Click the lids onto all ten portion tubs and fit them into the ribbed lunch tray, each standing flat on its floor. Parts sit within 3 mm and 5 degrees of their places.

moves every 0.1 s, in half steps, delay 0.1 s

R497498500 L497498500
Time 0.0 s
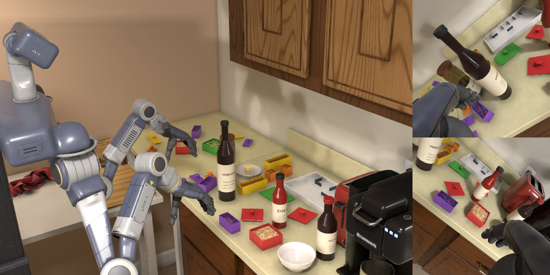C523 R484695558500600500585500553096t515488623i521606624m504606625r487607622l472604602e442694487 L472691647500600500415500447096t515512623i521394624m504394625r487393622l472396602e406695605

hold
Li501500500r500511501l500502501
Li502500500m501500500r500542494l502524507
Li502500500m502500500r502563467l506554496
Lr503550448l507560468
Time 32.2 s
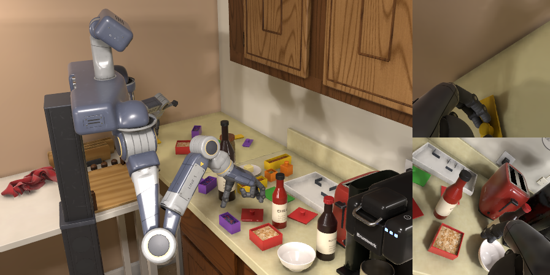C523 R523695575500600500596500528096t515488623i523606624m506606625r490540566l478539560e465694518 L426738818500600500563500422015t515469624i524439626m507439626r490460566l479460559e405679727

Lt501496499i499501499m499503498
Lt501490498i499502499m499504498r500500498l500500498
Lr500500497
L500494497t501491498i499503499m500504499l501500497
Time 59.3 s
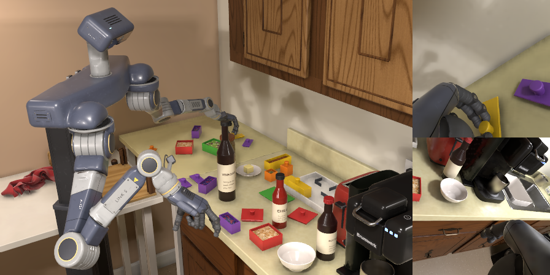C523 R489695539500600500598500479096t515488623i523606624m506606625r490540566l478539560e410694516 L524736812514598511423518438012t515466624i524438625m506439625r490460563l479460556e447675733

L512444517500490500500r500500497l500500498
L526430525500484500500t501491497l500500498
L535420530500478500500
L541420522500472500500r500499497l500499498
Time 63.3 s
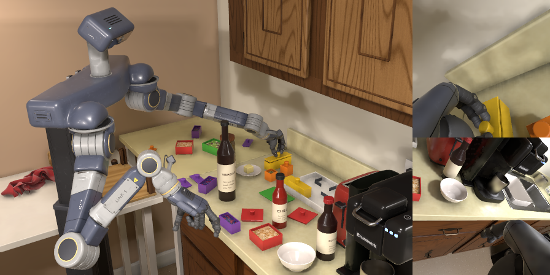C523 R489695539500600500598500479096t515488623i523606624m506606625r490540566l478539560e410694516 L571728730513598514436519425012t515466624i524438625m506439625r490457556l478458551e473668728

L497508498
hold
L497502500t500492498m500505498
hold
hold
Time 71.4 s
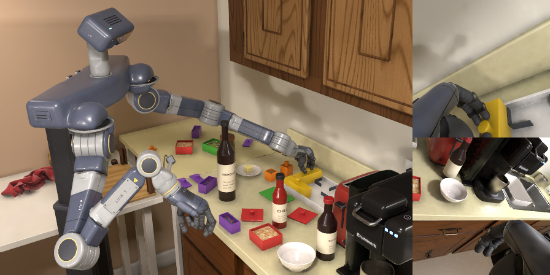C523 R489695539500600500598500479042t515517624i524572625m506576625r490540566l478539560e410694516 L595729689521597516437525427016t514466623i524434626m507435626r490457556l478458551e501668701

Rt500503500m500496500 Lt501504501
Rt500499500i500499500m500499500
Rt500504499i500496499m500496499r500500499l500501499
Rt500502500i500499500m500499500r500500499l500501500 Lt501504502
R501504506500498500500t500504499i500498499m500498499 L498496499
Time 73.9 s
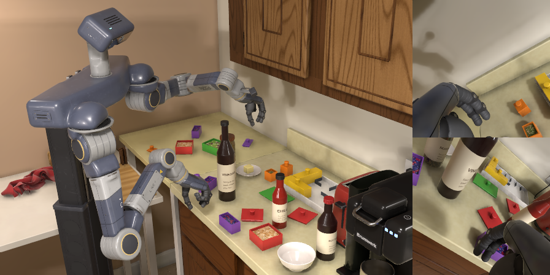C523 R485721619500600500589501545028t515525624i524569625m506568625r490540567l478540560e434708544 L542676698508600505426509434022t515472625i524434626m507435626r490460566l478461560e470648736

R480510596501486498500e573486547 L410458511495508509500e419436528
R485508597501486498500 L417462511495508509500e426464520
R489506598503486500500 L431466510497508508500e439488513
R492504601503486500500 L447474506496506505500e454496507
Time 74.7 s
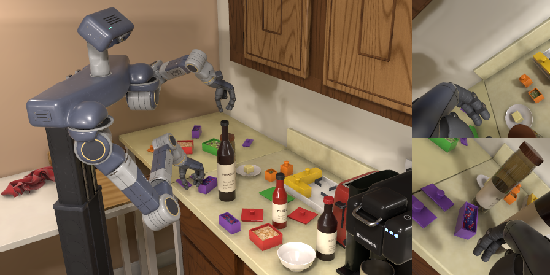C523 R480726663500600500578500563028t515525624i524569625m506568625r490540567l478540560e462698571 L515664702501600501420501440022t515472625i524434626m507435626r490460566l478461560e445638743

R505502601503488500500
R506502599503488500500e520454579
R508502597503486500500e514452580
R510502591503488500500e502456575
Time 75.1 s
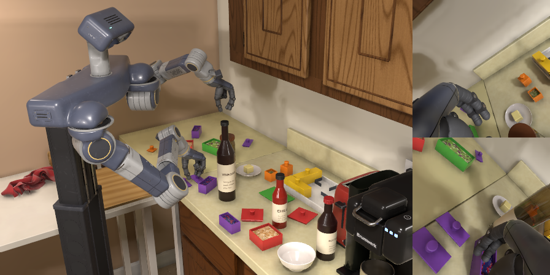C523 R481727686500600499572501569028t515525624i524569625m506568625r490540567l478540560e467689590 L515664702500600500419500441022t515472625i524434625m507435626r490460566l478461560e445638743

R509504576503492500500e492462565
R507504556501494498500
R506506538501494498500
R507504521
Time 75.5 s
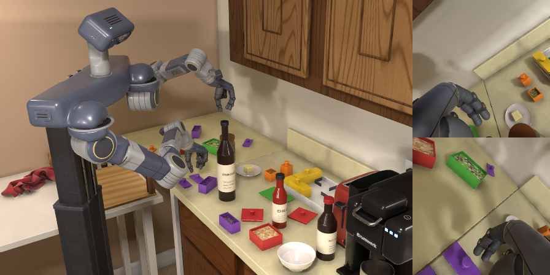C523 R482728703500600499567501575028t515525624i524569625m506568625r490540567l478540560e466681604 L515664702500600500419500441022t515472625i524434626m507435626r490460566l478461560e445638743

R503500505
hold
hold
hold
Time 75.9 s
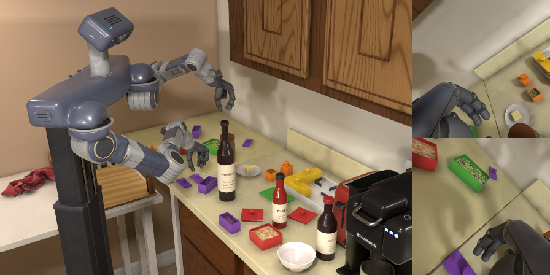C523 R483729706500600499565501576028t515525624i524569625m506568625r490540567l478540560e465679607 L515664702500600500419500441022t515472625i524434625m507435626r490460566l478461560e445638743

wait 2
R497498498 L494500498
hold
L497498498
hold
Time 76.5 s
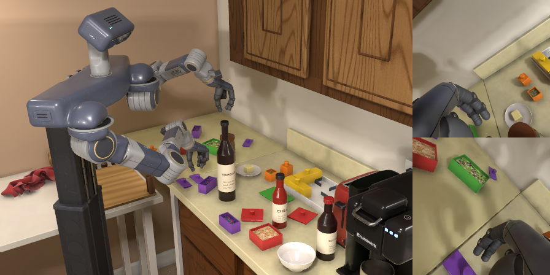C523 R483729706500600500565500576028t515525624i524569625m506568625r490540567l478540560e465679607 L514664702500600500419500441022t515472625i524434626m507435626r490460566l478461560e445638743

R497498498
hold
R493500492
R490504487
R491512488
R495518493
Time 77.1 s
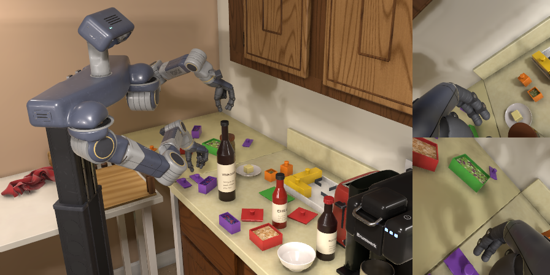C523 R482729705500600500565500576028t515525624i524569625m506568625r490540567l478540560e465680605 L514664702500600500419500441022t515472625i524434626m507435626r490460566l478461560e445638743

R497524498
R496526499
R497522498
R498516496
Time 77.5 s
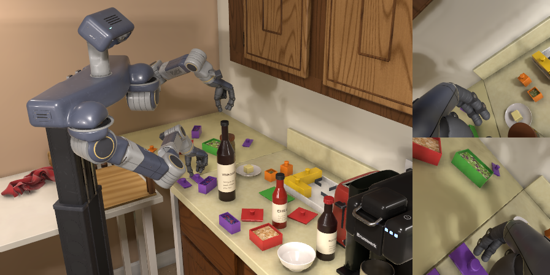C523 R482735704500600500565500576028t515525624i524569625m506568625r490540567l478540560e464682605 L514664702500600500419500441022t515472625i524434626m507435626r490460566l478461560e445638743

R498508499
hold
R497500498
hold
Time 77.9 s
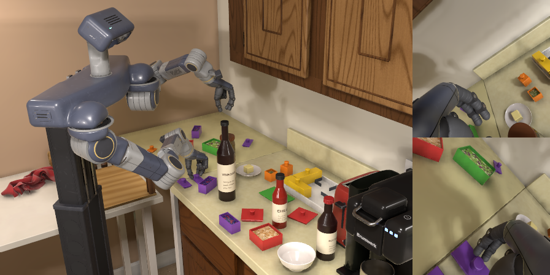C523 R482737704500600500565500576028t515525624i524569625m506568625r490540567l478540560e463683605 L514664702500600500419500441022t515472625i524434625m507435626r490460566l478461560e445638743

hold
hold
R502498501
R503500502
R502502504
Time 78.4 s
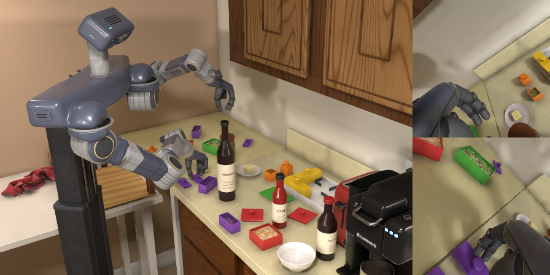C523 R482737704500600500565500576028t515525624i524569625m506568625r490540567l478540560e463683605 L514664702500600500419500441022t515472625i524434625m507435626r490460566l478461560e445638743

R500502503
hold
hold
hold
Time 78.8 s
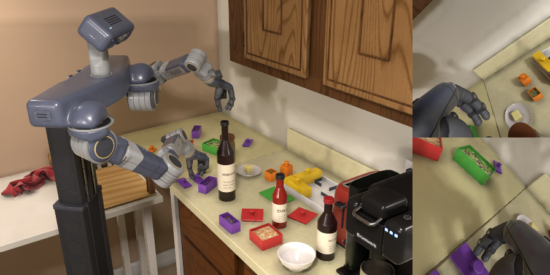C523 R483738705500600500565500576028t515525624i524569625m506568625r490540567l478540560e463682606 L514664702500600500419500441022t515472625i524434625m507435626r490460566l478461560e445638743

Rt500504500i500496500m500496500
R498500499
Rt500504500m500496500
Rt500503500i500496500m500496500
R497498498t500503500m500496500
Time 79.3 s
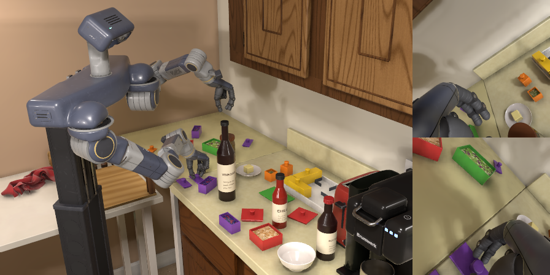C523 R483738705500600500565500576020t515529624i524565625m506564625r490540567l478540560e463682606 L514664702500600500419500441022t515472625i524434625m507435626r490460566l478461560e445638743

Rt500503500i500496500m500496500
Rt500503500i500496500m500495500
Rt500499500i500496500m500501500
Rt500502500i499500500m500499500r500500499
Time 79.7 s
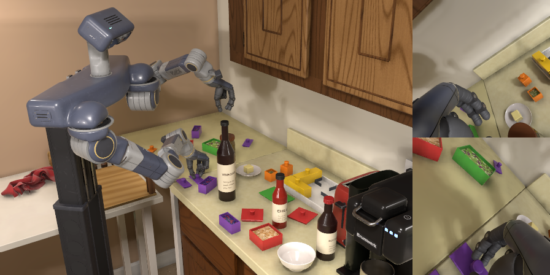C523 R483738705500600500565500576015t515531624i524560625m506560626r490540567l478540560e463682606 L514664702500600500419500441022t515472625i524434625m507435626r490460566l478461560e445638743

Rt500507498i499499499m500498498r500500498l501500499
Rt501510497i499498499m500496498r500500497l501500497
Rt500507498i500498499m500497499r500500497
R498494499i500497499m500496499r500500497l500500497
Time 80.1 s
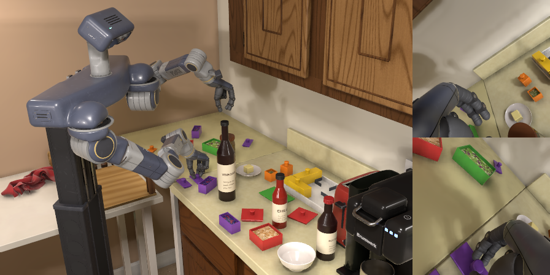C523 R483738705500600500566500576013t515532624i524561625m506560625r490540564l479540558e463682606 L514664702500600500419500441022t515472625i524434625m507435626r490460566l478461560e445638743

R497484498r500500497
R497468495t500507498i499496499r500500497l500500498
R496452489r500500497l501501498
R489444469t500508498m500495498r500500497l501501498e523498474
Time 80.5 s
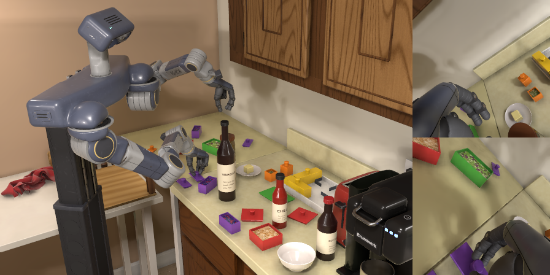C523 R483733705500600500566500576013t515532624i524561625m506560625r490540560l479540555e464682605 L514664702500600500419500441022t515472625i524434625m507435626r490460566l478461560e445638743

R481446437500498500500l500501498
R478460412500496500500r500501498l500500498
R481474398t500510498i499495499l500500498
R483488395499498502500t501510497m500495498l500501498
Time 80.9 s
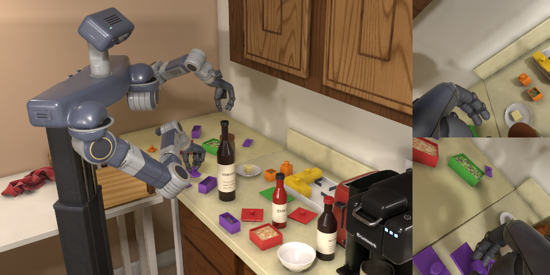C523 R480723690501600501564499577013t515532624i524561625m506560625r491541558l479541552e468686594 L514664702500600500419500441022t515472625i524434625m507435626r490460566l478461560e445638743

R490496396r499501499e494536414
R500502396497498500500
R511504395t500510497r499501499
R522506398498498503500
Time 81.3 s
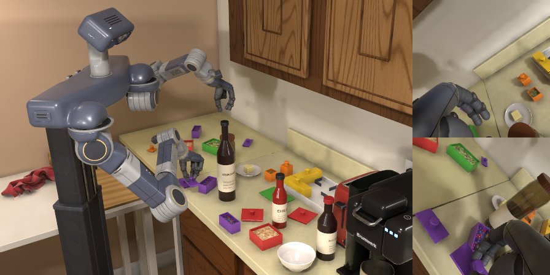C523 R479722667500600501564499577013t516533624i523561625m506560625r490542557l478542551e466695574 L514664702500600500419500441022t515472625i524434625m507435626r490460566l478461560e445638743

R531506399
R538504403e467516426
R547502407e472506435
R555498411497498500500
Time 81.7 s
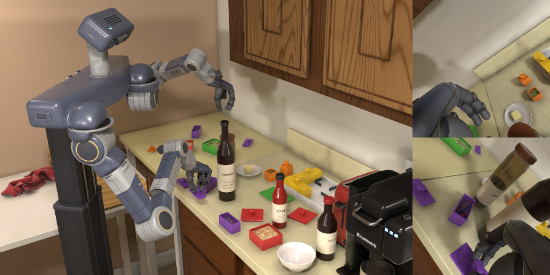C523 R487723646499600500563500578013t516533624i523561625m506560625r490542556l478542551e458701556 L514664702500600500419500441022t515472625i524434625m507435626r490460566l478461560e445638743

R558494416
R563490420
R566488419
R561490426497500500500
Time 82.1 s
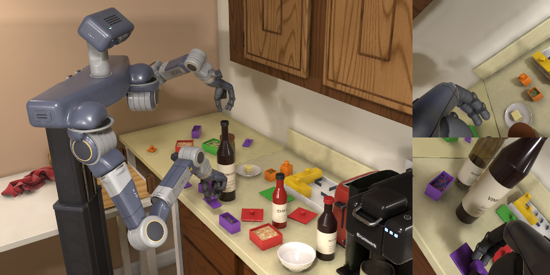C523 R501722627499600499562501578013t516533624i523561625m506560625r490542556l478542551e453701544 L514664702500600500419500441022t515472625i524434626m507435626r490460566l478461560e445638743

R549492437
R537496453
R526502467500502500500e504490482
R513504480
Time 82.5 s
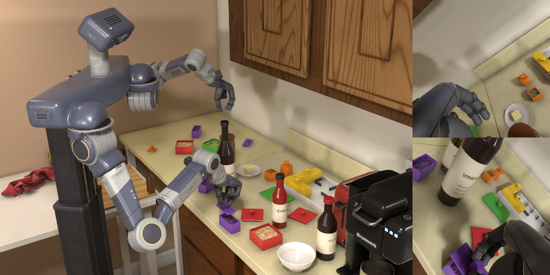C523 R512721615499600498562502578013t516533624i523561625m506560625r490542556l478542551e453698538 L514664702500600500419500441022t515472625i524434625m507435626r490460566l478461560e445638743

R503502492
hold
hold
hold
R501500498503494500500
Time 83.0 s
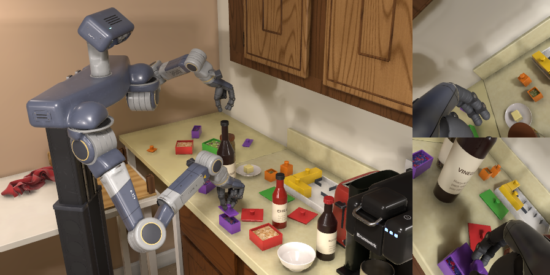C523 R513721614499600498563502578013t516533624i523561625m506560625r490542556l478542551e454698537 L514664702500600500419500441022t515472625i524434626m507435626r490460566l478461560e445638743

R503504500507488498500
R501512498
R498520499503496500500
R498522499
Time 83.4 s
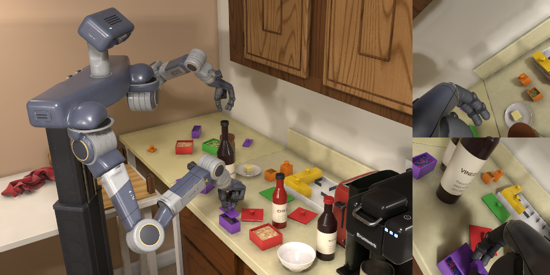C523 R514723614499600501558499581013t516533624i523561625m506560625r490542556l478542551e452698536 L514664702500600500419500441022t515472625i524434626m507435626r490460566l478461560e445638743

R497522500
R497516498
R497510498
R498508499
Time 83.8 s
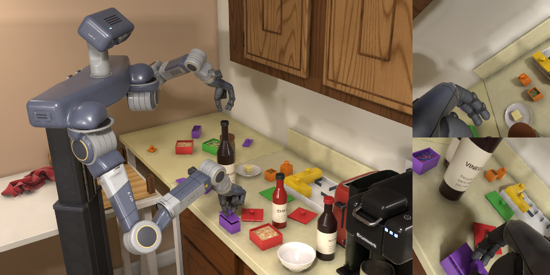C523 R514727614499600502558499582013t516533624i523561625m506560625r490542556l478542551e450700537 L514664702500600500419500441022t515472625i524434625m507435626r490460566l478461560e445638743

R498508499
R497508498
R497508498
R497506498
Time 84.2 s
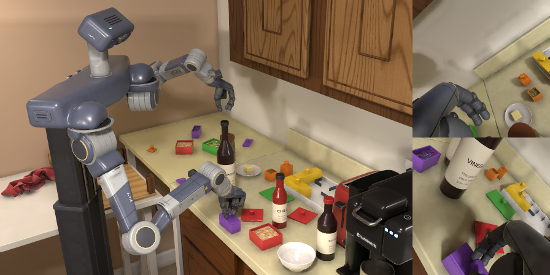C523 R514729614499600502558499582013t516533624i523561625m506560625r490542556l478542551e449700537 L514664702500600500419500441022t515472625i524434626m507435626r490460566l478461560e445638743

hold
hold
R498512499
R498520499
R497520500t499509498i500495498m499495498r500501499
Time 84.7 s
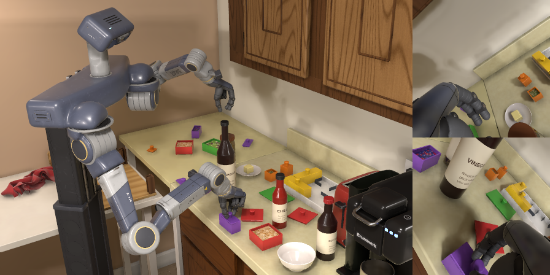C523 R514730614499600502558499582011t515533624i523560625m506559625r490542556l478542551e449701537 L514664702500600500419500441022t515472625i524434625m507435626r490460566l478461560e445638743

R496524499
R496526499t501510497
R498528499
hold
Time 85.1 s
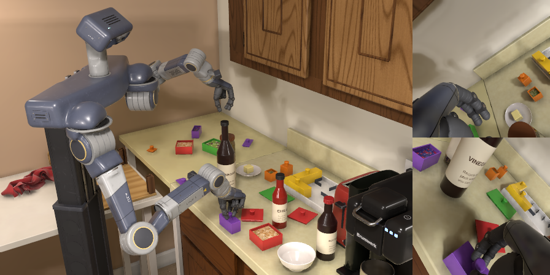C523 R514731614500600502558498581010t515534623i524559625m506559625r490543556l478542551e448701538 L514663702500600500419500441022t515472625i524434625m507435626r490460566l478461560e445638743

hold
R498518499
R498510499
R497498500
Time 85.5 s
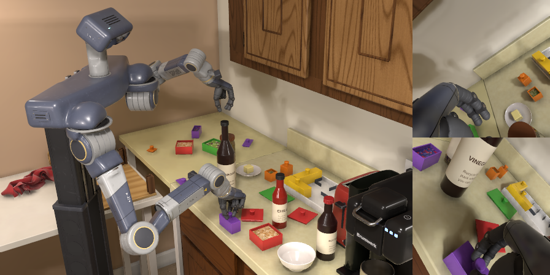C523 R514731614499600502558499581010t515534623i524559625m506559625r490543556l478542551e449701538 L514664702500600500419500441022t515472625i524434626m507435626r490460566l478461560e445638743

R497488500
R497476500
R496468499
R495466496
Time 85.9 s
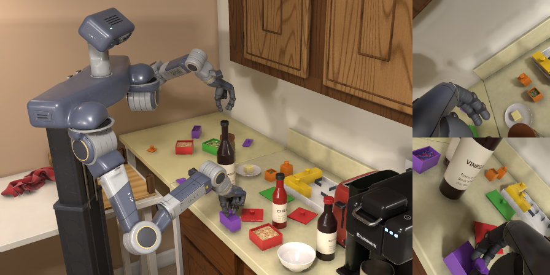C523 R514728614499600502558499581010t515534623i524560625m506559625r490543556l478542551e450700538 L515664702500600500419500441022t515472625i524434625m507435626r490460566l478461560e445638743

R497468498
R498476499
R498482499e511490493
Re508492493
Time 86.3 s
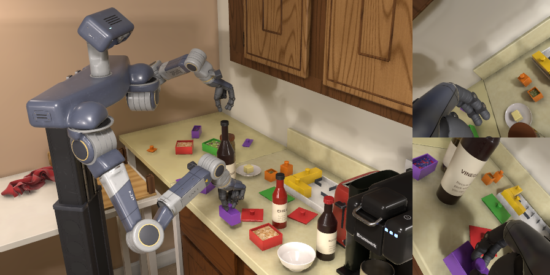C523 R514722614499600502558499581010t515534623i524560625m506559625r490543556l478542551e452698537 L514664702500600500419500441022t515472625i524434625m507435626r490460566l478461560e445638743

hold
hold
hold
R498486499 L502496491500504500500
R497472498 L509494482500512500500
